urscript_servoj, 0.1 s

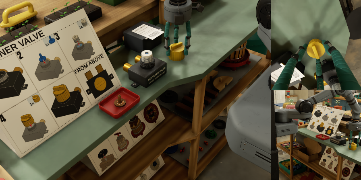R joints 44 -26 57 86 -12 44 -130, 579 -244 35, -1 0 -100, -98 -18 1, 63. Torso joints 749. Base. Camera -39 615 712, 55 -54 -64, -74 -67 -6
servoj([0.7663, -0.4468, 0.9942, 1.4949, -0.2015, 0.7665, -2.2720])
rq_move(130)
set_torso([0.749])
set_base([0.000, 0.000, 0.0000])

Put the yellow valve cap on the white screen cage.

servoj([0.7652, -0.4502, 0.9537, 1.5122, -0.2089, 0.7924, -2.2748])
rq_move(149)
set_base([0.000, 0.000, 0.0001])
